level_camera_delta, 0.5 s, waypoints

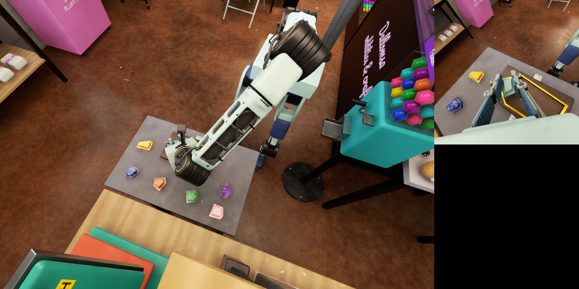R -138 665 342, -32 69 65, 90 0 44, 24. Base. Camera 745, 2 90 44, 100 -2 0

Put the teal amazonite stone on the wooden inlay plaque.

R485518505499482500495 B499500500
